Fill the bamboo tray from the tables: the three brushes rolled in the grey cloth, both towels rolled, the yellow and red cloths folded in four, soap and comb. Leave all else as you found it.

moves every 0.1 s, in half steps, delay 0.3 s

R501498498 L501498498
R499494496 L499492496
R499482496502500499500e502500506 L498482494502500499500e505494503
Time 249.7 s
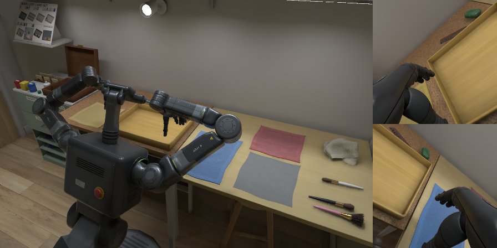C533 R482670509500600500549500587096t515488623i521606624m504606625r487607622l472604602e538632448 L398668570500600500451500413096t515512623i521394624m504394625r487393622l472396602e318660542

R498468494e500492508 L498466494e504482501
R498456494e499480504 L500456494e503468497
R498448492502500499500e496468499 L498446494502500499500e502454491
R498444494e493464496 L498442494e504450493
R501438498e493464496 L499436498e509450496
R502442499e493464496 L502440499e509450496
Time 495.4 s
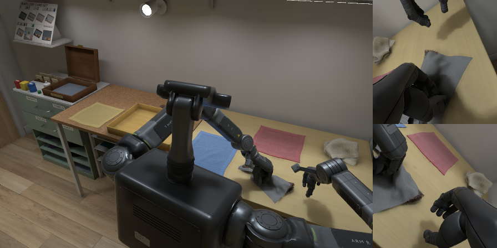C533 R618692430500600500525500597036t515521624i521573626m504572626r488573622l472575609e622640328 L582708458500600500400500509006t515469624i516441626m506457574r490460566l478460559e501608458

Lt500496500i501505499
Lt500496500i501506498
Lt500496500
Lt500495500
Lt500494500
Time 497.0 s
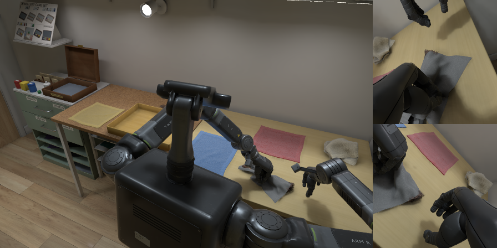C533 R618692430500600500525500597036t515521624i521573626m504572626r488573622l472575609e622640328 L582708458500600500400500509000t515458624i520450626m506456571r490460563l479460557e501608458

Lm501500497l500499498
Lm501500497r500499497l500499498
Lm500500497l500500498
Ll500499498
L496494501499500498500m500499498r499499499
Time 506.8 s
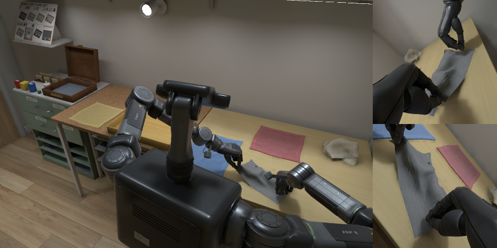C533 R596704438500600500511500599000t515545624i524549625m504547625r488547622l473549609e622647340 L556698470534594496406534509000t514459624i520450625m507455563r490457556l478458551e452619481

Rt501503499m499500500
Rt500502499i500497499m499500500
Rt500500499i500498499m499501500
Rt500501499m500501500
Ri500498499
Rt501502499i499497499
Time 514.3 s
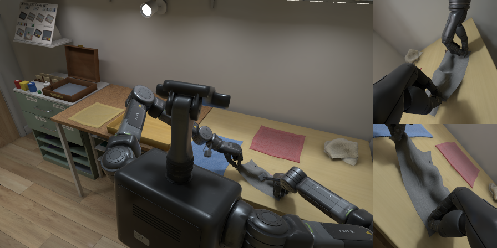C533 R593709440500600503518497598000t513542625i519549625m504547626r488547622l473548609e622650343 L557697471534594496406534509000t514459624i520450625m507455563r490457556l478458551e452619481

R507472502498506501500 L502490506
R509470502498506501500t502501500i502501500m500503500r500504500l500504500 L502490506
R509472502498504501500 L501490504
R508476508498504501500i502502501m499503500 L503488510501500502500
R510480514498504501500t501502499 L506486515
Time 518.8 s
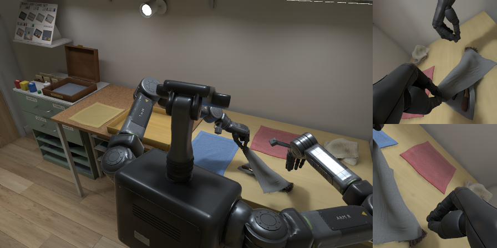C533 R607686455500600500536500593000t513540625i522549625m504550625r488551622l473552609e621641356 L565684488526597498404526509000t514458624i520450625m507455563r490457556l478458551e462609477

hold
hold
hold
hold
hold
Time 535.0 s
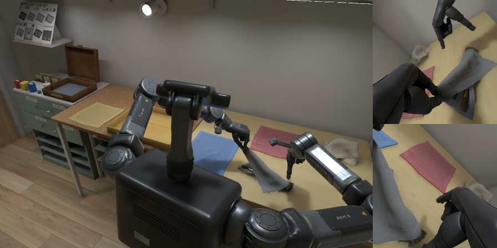C533 R607686455500600500536500593072t515487623i516603625m506544575r490540567l479539560e621641356 L565684488526597498404526509000t514458624i520450625m507455563r490457556l478458551e462609477

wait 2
Ri500504499
hold
R495498497t500510502i500496501
R487502497500496500500t500516501i500489501 L497498497
R481506497502492499500t500517501i500488501
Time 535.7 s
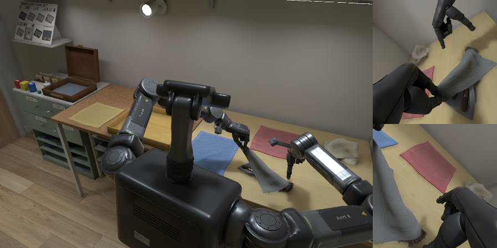C533 R607686455500600500536500593071t515488623i515604624m506544575r490540567l479539560e621641356 L565684488526597498404526509000t514458624i520450625m507455563r490457556l478458551e462609477

R479508497502490499500t500513500i500488500 L497500497
R478508495500490500500t500512500i500489500 L497500497
R476506496500490500500t500514500i500488500 L497500495
R477508498500490500500t500513500i500488500 L497500495
R477508498502490499500t500504500i500489500 L497498495
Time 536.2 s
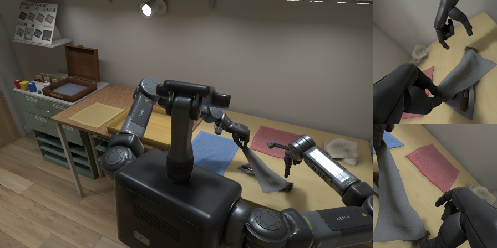C533 R604687454500600500531499595045t515507624i515590625m506544575r490540567l479539560e621641355 L565684488526597498404526509000t514458624i520450625m507455563r490457556l478458551e462609477

R476508496502490499500t500501500i500495500 L497500495
R476506496500490500500t500501500i500496500
R479506497500490500500 L497500497
R479508497500488500500t500501500i500496500m500500499l500500499 L497500497
R478508495502490499500t501506499i501491498m500500498r500501498l500500498 L497500495
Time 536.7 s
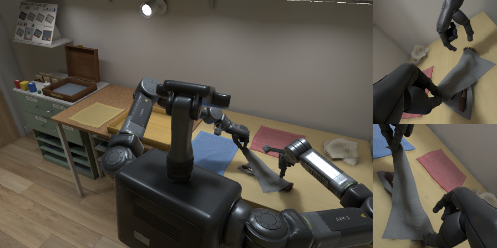C533 R598690454500600501523499597026t515518624i515575626m506544575r490540567l479539560e621643355 L565684487526597498404526509000t514458624i520450625m507455563r490457556l478458551e462609477

R478508495502490499500t501500500i500499500m500500499r500501500l500500499
R476508496500490500500t500501500i499502500m500500501 L497498495
R479508497500490500500i499505501r500500501l500500501e499498504
R477506498500490500500m500500501 L497500495
R479506497502490499500
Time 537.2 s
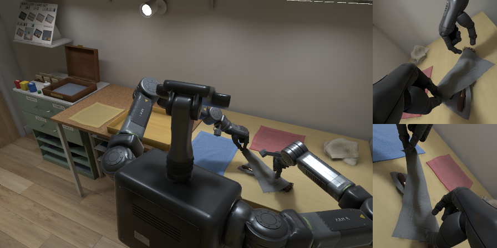C533 R594692453500600502514498599020t515522624i516569625m506543573r490541566l479539559e621644355 L564685486526597498404526509000t514458624i520450625m507455563r490457556l478458551e461609477

R476508496500490500500 L497500495
R478508495500490500500 L497500495
R476508496501490502500
R479508497502490501500 L497500497
R481510497502490499500 L497500497
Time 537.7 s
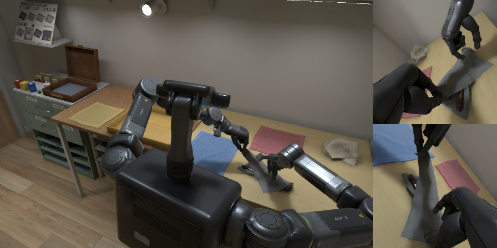C533 R588695453500600502506498600022t515521624i515573626m506543574r490540566l478539560e621645356 L564685485526597498404526509000t514458624i520450625m507455563r490457556l478458551e461609477

R487514499 L497500495
R492520500 L498500494
R496522499 L499502496
R498522499 L498502494
R498522501 L498502494
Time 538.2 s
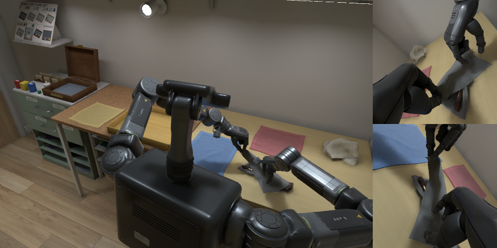C533 R584698453500600503499497600022t515521624i515573626m506543574r490540566l478539560e620647357 L564686484526597498404526509000t514458624i520450625m507455563r490457556l478458551e461609477

R496522501 L498500494
R496522501 L497502495
R496520499 L497502495
R496522499 L497502495
R496520499 L499502496
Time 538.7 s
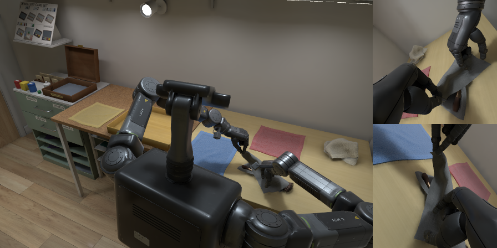C533 R584704453500600503499497600022t515521624i515573626m506543574r490540566l478539560e620649357 L564687483526597498404526509000t514458624i520450625m507455563r490457556l478458551e461609477

R498514501
R500510500 L499500498
R499508498 L498498499
R498508499
R498508499 L498500499
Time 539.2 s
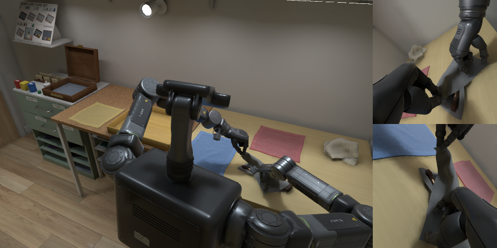C533 R583709453500600503499497600022t515521624i515573626m506543574r490540566l478539560e619652357 L564688483526597498404526509000t514458624i520450625m507455563r490457556l478458551e461609478

R498508499
R499508498
hold
Rt501500501
hold
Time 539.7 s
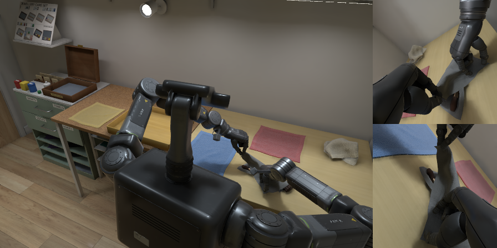C533 R583710453500600503499497600022t514521624i515573626m506543574r490540566l478539560e619653357 L563688482526597498404526509000t514458624i520450625m507455563r490457556l478458551e461609478

Rt501501501i500498500
R498508501t500507500i500492500
R499510502t500512500i500489500
R499510504t501508499i501494499m500500499r500500499
R499510504t502516497i502488497m500500497r500500497l501501498
R500510506t503520494i503483494
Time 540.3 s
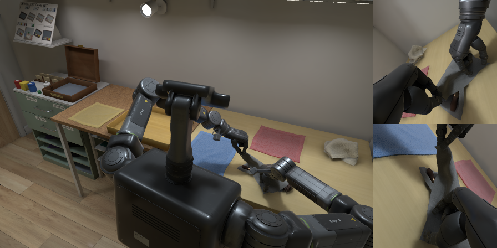C533 R583710453500600502499498600020t514521625i515569626m506543574r490540566l478539560e619653358 L563688482526597498404526509000t514458624i520450625m507455563r490457556l478458551e461610478

R500508506t502518495i502485495m500500497r500500497l501501497
R500504506t501510497i501492497m500500497r500500497
R497504505t501508498m500500497r500500497l500500498
Ri501493498m500500497r500500497l500500498
R498504501t502509497i501492497m500500497r500500497l500500498
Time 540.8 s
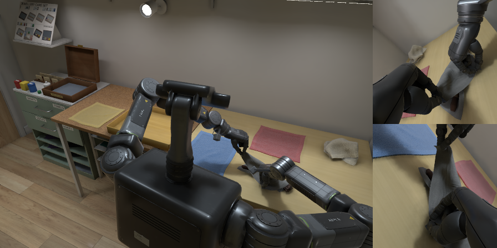C533 R583711455500600502499498600000t515538622i517555623m506543571r490541563l479540557e618653359 L564688482526597498404526509000t514458624i520450625m507455563r490457556l478458551e461610478

Rm500500497l500501498
Rt502508498i501493498m500500497r500501497l500501498
Rt501507499i500495499m500500497l500501498
Rt501506499l500501498
Rt501504499i500497499m500501498r499501498l500501498
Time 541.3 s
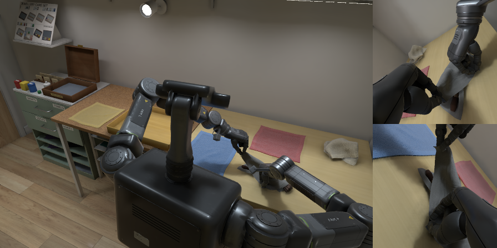C533 R583711456500600503499497600000t515538622i517554623m506544566r490540559l479541554e618654360 L563688482526597498404526509000t514458624i520450625m507455563r490457556l478458551e461609478

Rt501502500i500499500
Rt501501500i500500501m500501500r500501500l501500500
Rt501499501i500501501m500500502r500500502l501499502
Ri500502501m500499503r500500503l501499503
Rm500499504r500499504l500499503
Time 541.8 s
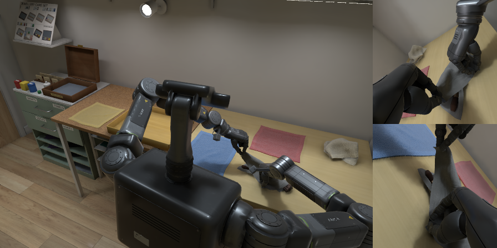C533 R583710456500600503499497600000t515538623i516555624m506545563r490542556l478542551e618654360 L563688482526597498404526509000t514458624i520450625m507455563r490457556l478458551e461610478

Rm500499504l500499503
Rt500501500i500497499m500500504r500499503
Rt501507498i501492497m500500502r500500501
Rt501513496i502486495m500501498r500501498l500500499
Rt502513495m500500497r500500497l501501498
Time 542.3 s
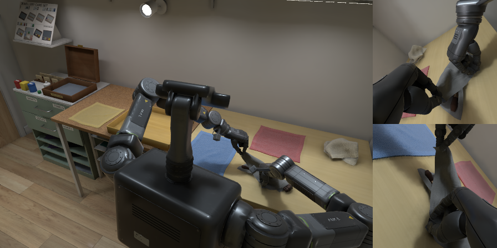C533 R583710456500600503499497600000t515538623i516557625m507543569r490541561l478540555e618654360 L563688482526597498404526509000t514458624i520450625m507455563r490457556l478458551e461610478

Ri502486495m500500497r500500497
Rt502513495m500500497r500501497l501501498
Rm500500497r500501498l500500498
Rr500501498l500500498
Rm500501498r499501498
Ri502488495l500501499
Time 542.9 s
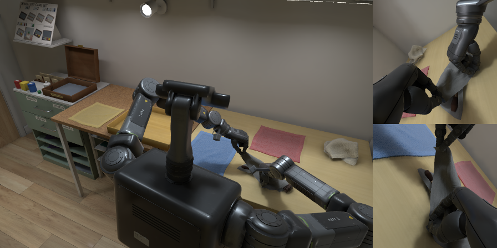C533 R583710456500600503499497600000t514539623i516554624m507544565r490542558l479541553e618654360 L563688482526597498404526509000t514458624i520450625m507455563r490457556l478458551e461609478

hold
hold
R499500496498502501500e501492504
R501494498
R503488497498502501500
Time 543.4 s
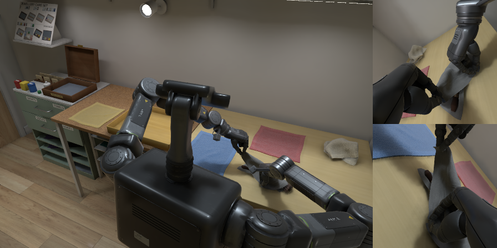C533 R583711456500600503499497600000t513540622i517553624m507545563r490543556l478542551e618654360 L563688482526597498404526509000t514458624i520450625m507455563r490457556l478458551e461609478

R504482499498502499500
R502478499498502499500
R502480499498502501500
R502482499498502501500 L498498499
R504482501498504501500
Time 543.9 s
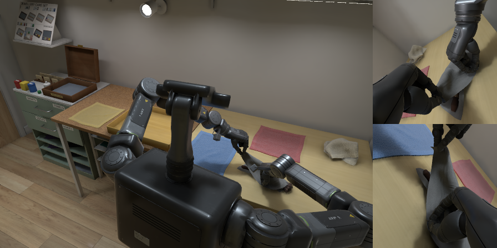C533 R584709456500600501500499600000t513541622i517553624m507545563r490543556l478542551e619651360 L564688482526597498404526509000t514458624i520450625m507455563r490457556l478458551e461609478

R506480500
R512478499500506500500
R516476498499506498500
R518476497500508500500
R518476497500506500500
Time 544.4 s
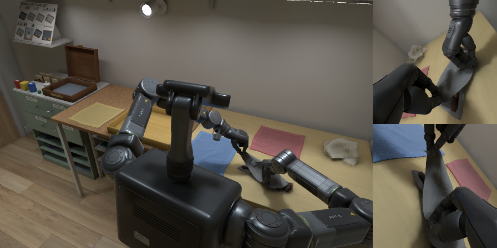C533 R585705456499600500503500600000t513541622i517553624m507545563r490543556l478542551e619650361 L563688482526597498404526509000t514458624i520450625m507455563r490457556l478458551e461609478

R518478497500508500500
R516478498500506500500
R516478498500506500500
R518476497500506500500
R518476497500508500500
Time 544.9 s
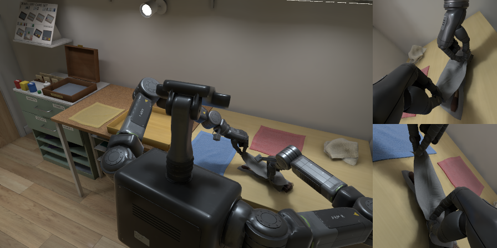C533 R590699456500600500508500600000t513541622i517553624m507545563r490543556l478542551e620647359 L563688482526597498404526509000t514458624i520450625m507455563r490457556l478458551e461609478

R518476497500508500500
R516478498499506498500
R510484497499504498500
hold
hold
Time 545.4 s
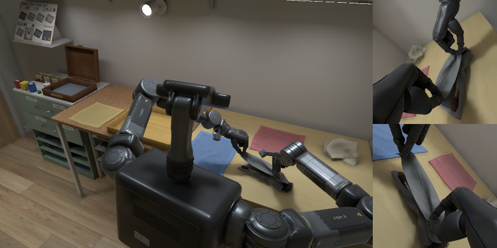C533 R595694455499600500515500599000t513541622i517553624m507545563r490543556l478542551e621644357 L563688482526597498404526509000t514458624i520450625m507455563r490457556l478458551e461609478

hold
hold
R506492507500502500500 L504494507
R512486513500504500500 L508490516
R517480518 L512488522
R515482519500504500500 L512488522
